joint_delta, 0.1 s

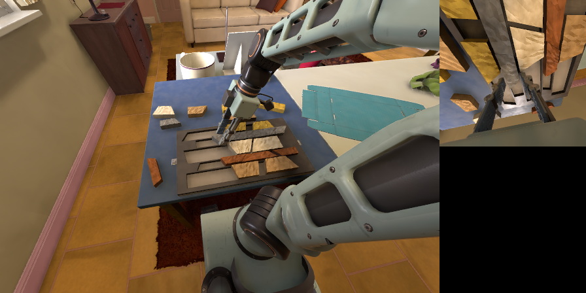R joints -40 -12 -44 129 14 62 -100, 328 51 851, 0 35 -94, -100 0 0, 42. Torso joints 126. Base. Camera -8 122 1252, 58 -10 -81, -18 -98 0

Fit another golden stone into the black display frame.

R502496509482491518516521
